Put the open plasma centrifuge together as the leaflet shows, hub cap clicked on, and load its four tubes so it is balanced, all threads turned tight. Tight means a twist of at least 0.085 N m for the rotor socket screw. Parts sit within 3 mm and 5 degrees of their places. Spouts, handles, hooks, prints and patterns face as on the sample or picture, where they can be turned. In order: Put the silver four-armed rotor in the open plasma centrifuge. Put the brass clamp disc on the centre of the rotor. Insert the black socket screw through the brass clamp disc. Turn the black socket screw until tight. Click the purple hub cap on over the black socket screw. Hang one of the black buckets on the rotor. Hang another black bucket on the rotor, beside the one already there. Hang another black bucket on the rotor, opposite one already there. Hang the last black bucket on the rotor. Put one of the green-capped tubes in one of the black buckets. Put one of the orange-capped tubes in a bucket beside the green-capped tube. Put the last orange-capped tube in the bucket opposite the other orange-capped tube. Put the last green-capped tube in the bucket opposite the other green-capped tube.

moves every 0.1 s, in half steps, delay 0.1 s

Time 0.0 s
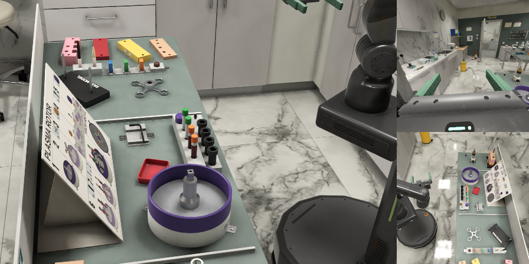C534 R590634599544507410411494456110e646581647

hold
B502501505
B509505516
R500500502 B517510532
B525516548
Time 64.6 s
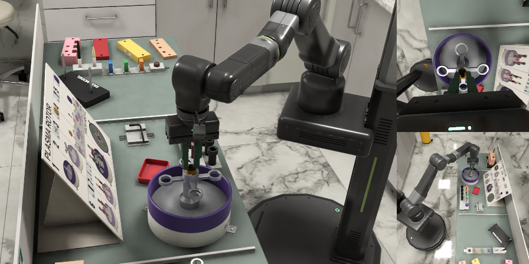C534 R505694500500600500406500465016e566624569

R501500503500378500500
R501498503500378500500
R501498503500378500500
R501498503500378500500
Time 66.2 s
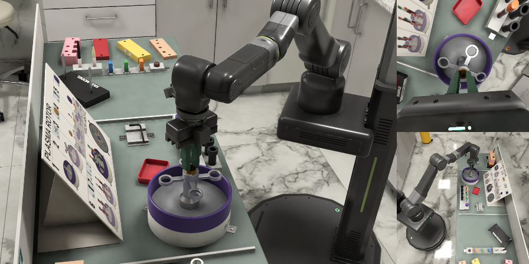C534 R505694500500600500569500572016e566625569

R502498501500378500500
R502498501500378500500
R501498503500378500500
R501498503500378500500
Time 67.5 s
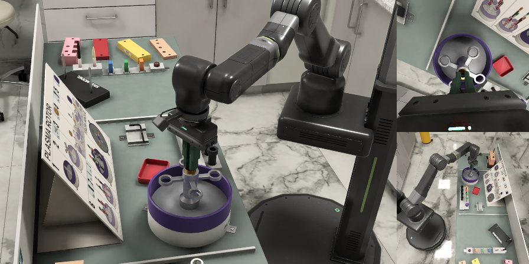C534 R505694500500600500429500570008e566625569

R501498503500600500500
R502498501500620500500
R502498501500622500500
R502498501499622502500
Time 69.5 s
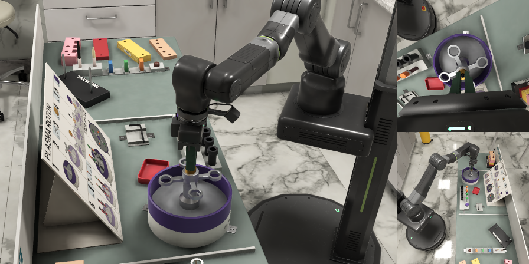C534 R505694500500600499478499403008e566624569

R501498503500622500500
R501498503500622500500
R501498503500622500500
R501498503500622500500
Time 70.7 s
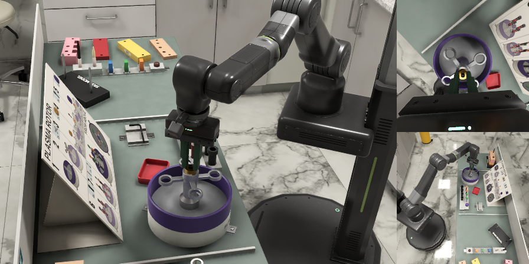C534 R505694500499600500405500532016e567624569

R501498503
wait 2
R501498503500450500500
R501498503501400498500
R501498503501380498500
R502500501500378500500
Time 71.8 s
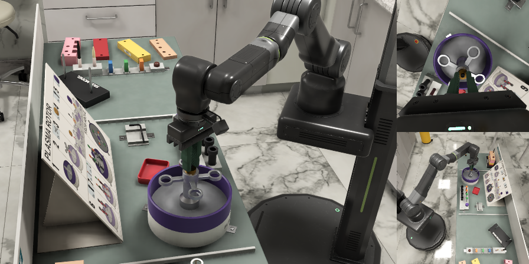C534 R505694500500600500449500414016e566624569

R501498503500378500500
R501498503501376498500
R501498503500376500500
R502500501500378500500
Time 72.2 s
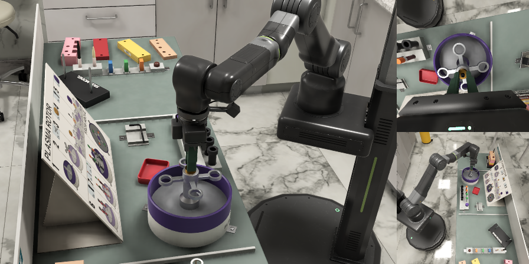C534 R505694500500600500525500403016e566624569

R502498501500378500500
R501498503500378500500
R501498503500378500500
R501498503500378500500
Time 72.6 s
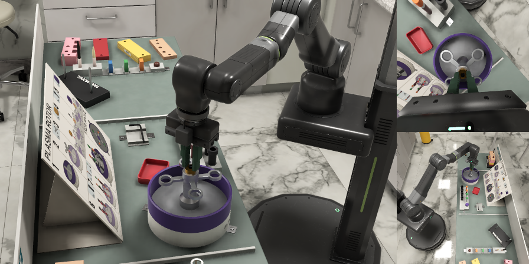C534 R505694500500600500591500459016e566624569

R502500501500378500500
R501500503500378500500
R501498503500378500500
R501498503500378500500
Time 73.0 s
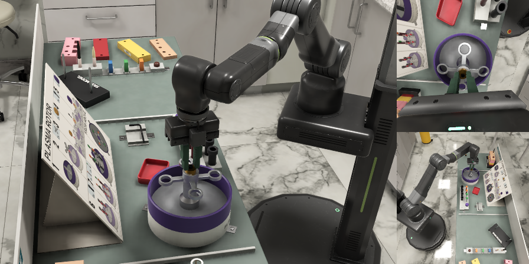C534 R505694500500600500589500545016e566624569

R502498501500378500500
R502498501500376500500
R501498503500376500500
R501498503500378500500
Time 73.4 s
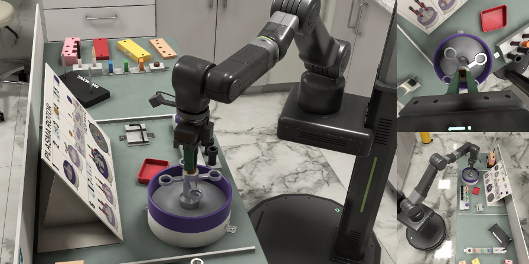C534 R505694500500600500520500598016e566625569

R501498503500378500500
R502498501500386500484
R502500501500428500500
R501500503498472499500
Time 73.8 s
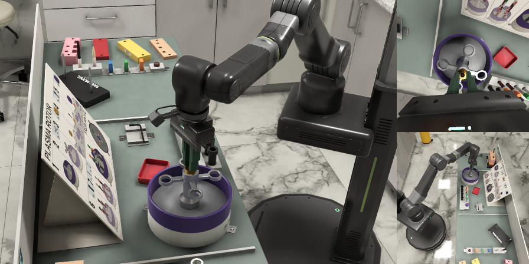C534 R505694500500600501432500573016e566625569

R501498503
hold
hold
R501498503500548500500
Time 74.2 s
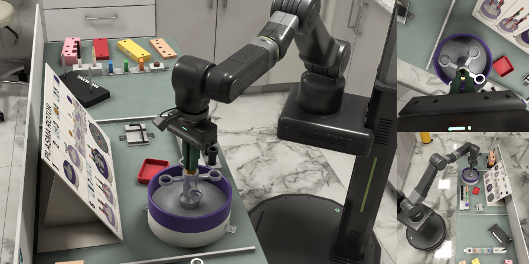C534 R505694500500600500428500570008e566625569

R501498503500596500500
R501498503502616501500
R501498503502618501500
R501498503500618500500
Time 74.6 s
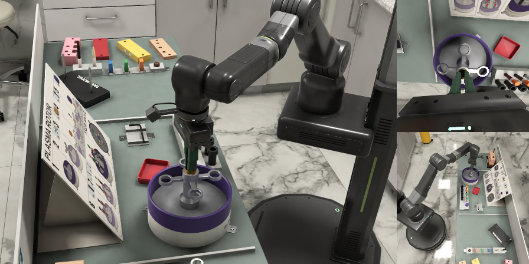C534 R505694500500600500486500599008e566625569

R501498503500618500500
R501498503500618500500
R501498503500618500500
R501498503500616500500
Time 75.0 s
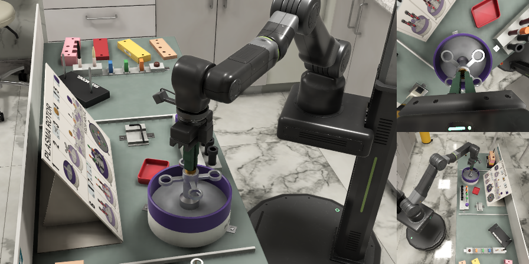C534 R505694500500600500558500581008e566624569

R501498503502616501500
R501498503502618501500
R501498503500618500500
R501498503500620500500
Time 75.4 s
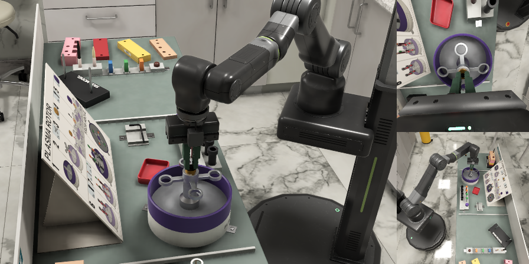C534 R505694500500600500599500510008e566625569

R501498503500620500500
R500498500500618500500
R499498502500610500510
R501498503499572502508
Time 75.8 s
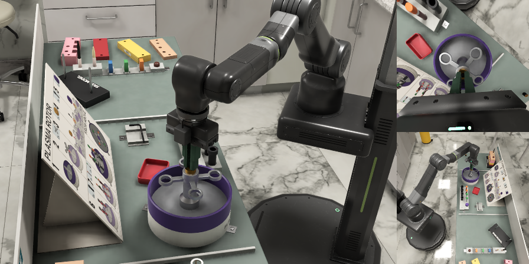C534 R505694500500600500565500424008e566625569

R501498503499530502500
hold
hold
hold
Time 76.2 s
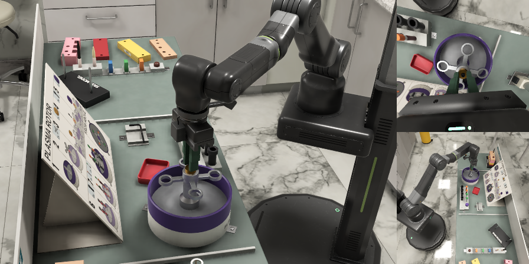C534 R505694500500600500547500412018e566624569

hold
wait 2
R501478503500498500500
R502456508502494501500
R500450528501480505500
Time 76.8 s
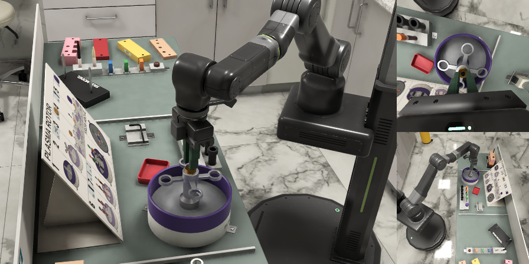C534 R505689501500600500549501413015e567623570

R501462549503464511500
R499484569507448516500
R500504579508438518500
R500516583508432521500
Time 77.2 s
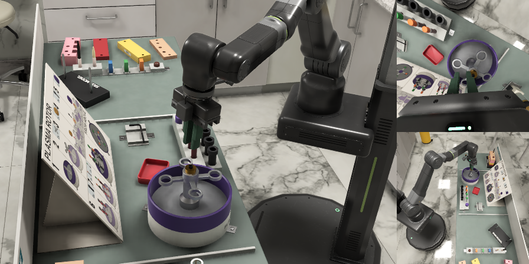C534 R505685511491600502571508430015e571614577

R501516586508432521503
R501518586511432520500
R501518586513432521508
R500518588517432522500
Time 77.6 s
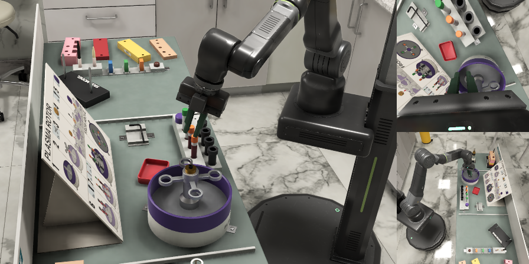C534 R505689529475597500593524474015e578601590

R500516588523434520509
R501516586526436522500
R501516586526438522507
R501516586526438522500
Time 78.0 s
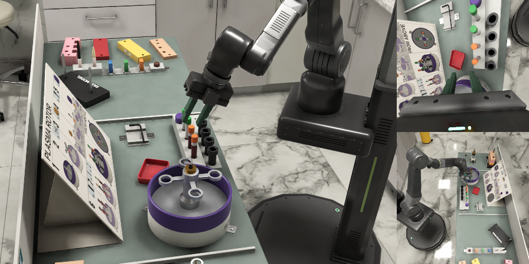C534 R504694549458591499586540531038e585592604

R498516587528438523503
R499516585531440523500
R501516586535442523500
R501514586540446523500
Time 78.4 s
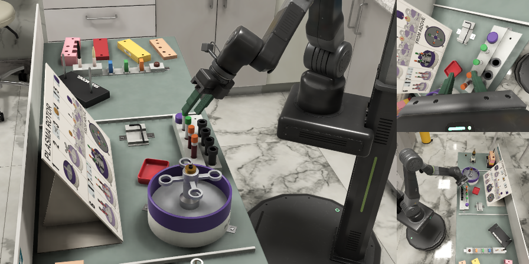C534 R504697565446584497560541569041e587589612

R500514583541448521500
R500514576539452520500
R501512570535456520500
R500510563531462518500
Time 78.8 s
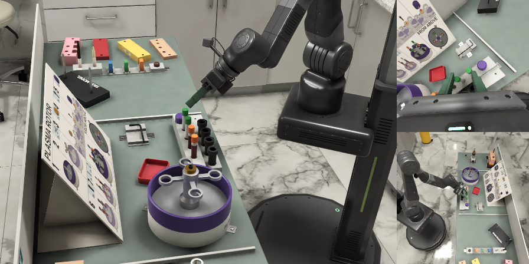C534 R504700584433574498520521596041e587586622

R500510556528466516500
R496518546524468514500
R496528539521472512500
R492540525514482508500
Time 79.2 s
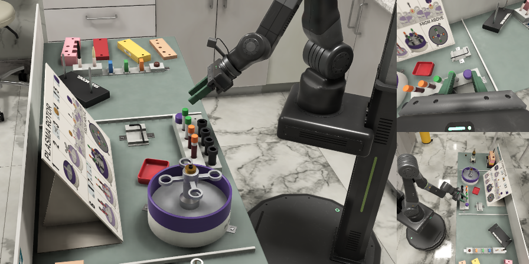C534 R504704594426567495496504600041e582587627

R488544512509490505500
R488538505
R490526501
hold
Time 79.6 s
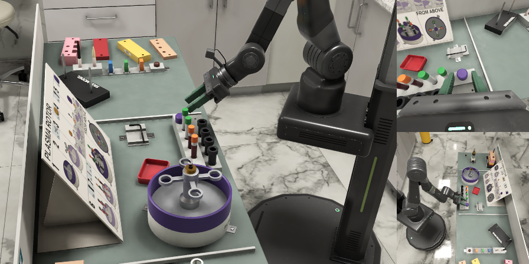C534 R501713596425566494492500600041e572590626

R500502500
hold
hold
R493510500
R487520499
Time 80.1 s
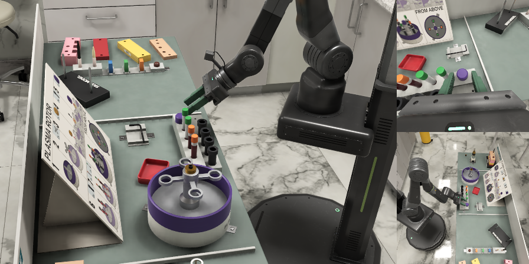C534 R501713596425566494492500600041e571591625

R482528499
R482528499500498500500
R484526500
R487520499
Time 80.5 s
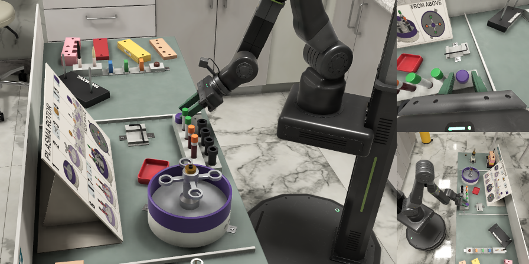C534 R497720595425566493491500600041e562595623

R493512500
R497504501
hold
hold
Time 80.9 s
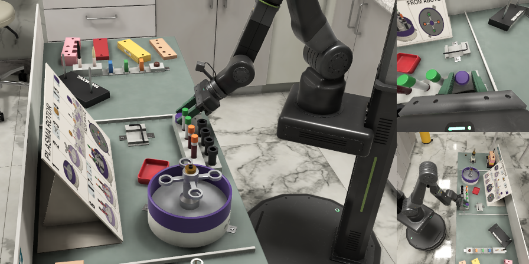C534 R495721595425566493491500600041e560597623

R502498501500500500479
hold
hold
hold
hold
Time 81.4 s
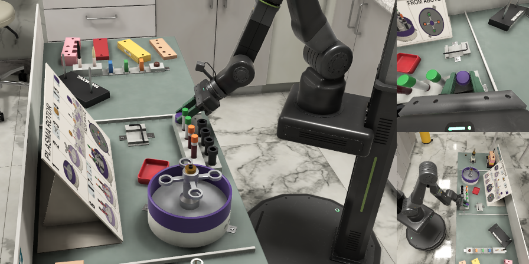C534 R495721595425566493491500600032e560597623

hold
R502476501
R502450501
R503426502
R503414499
R503406490
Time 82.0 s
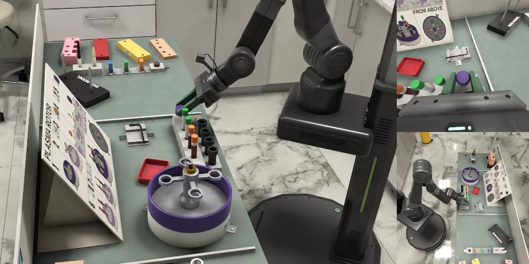C534 R495713595425566493491500600032e569591626

R502408476
R504420449500498500500
R506436427500496500500
R508456407500496500500
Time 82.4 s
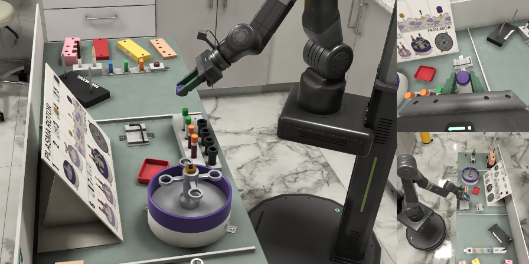C534 R496694589426566493490500600032e586585628

R509474397500496500500
R510484392500496500500
R510486392500494500500
R510486392499494502500
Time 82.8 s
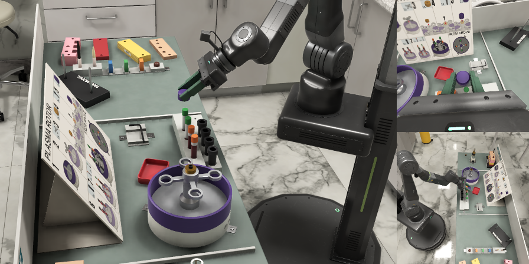C534 R498687565426567490486500599032e588587617

R509484389499494502500
R509484389500494500500
R510486392500494500500
R510486392500494500500
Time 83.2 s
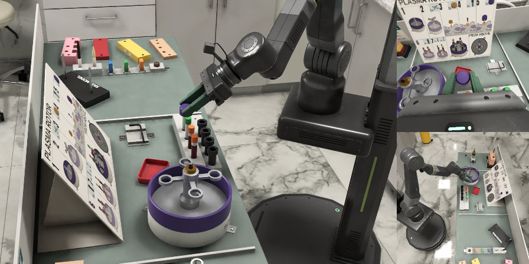C534 R499684544426566487483500598032e587590607

R510484392497494501500
R508484391497494501500
R509486394500494500500
R509492401500494500500
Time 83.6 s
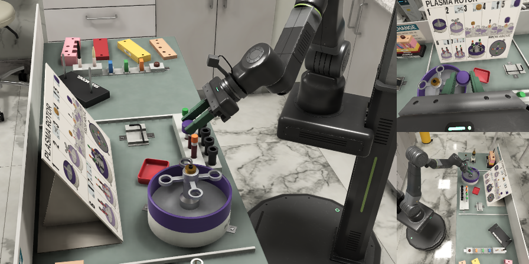C534 R501681520427566484479500598032e587596595

R509500413
R505520440499496502500
R502536464
R499536486
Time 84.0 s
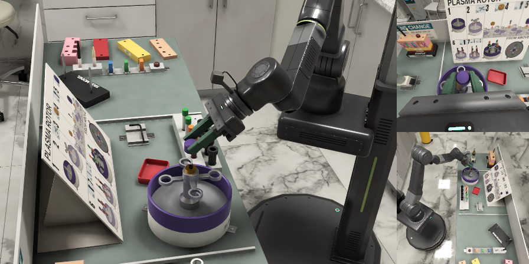C534 R503682501427566482476499597032e586603583

R499528497
R501514503
hold
hold
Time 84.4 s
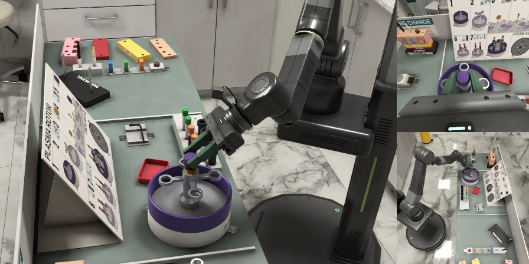C534 R503688499427566481475500597032e584606580

R501508503
R501518503501500498500
R500524504
R500520504
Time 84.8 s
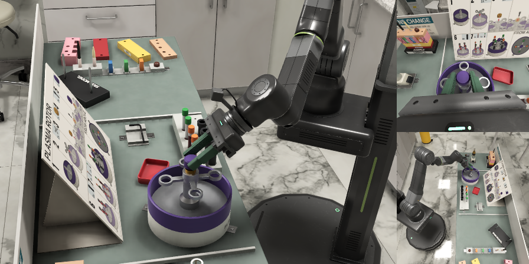C534 R503691499428567482475499597032e584607579

R501518503
R502518501
R501520503
R501524503
